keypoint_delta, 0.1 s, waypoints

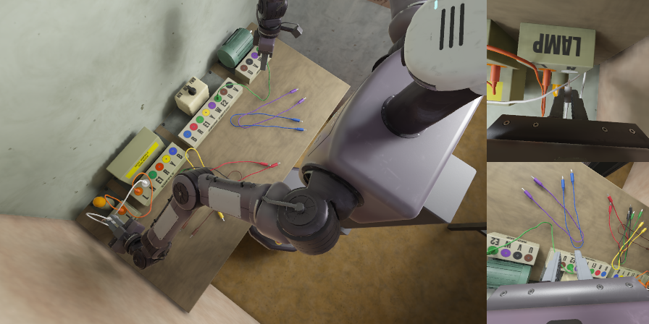R 111 848 577, -1 97 -25, -17 -25 -95, 24. L -418 1024 48, -75 38 55, -59 0 -80, 11. Base. Camera 1939, 4 97 25, 100 -5 0

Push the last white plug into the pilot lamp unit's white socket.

R501500500497500499497500499 L499512500507499509494499491 B500500500
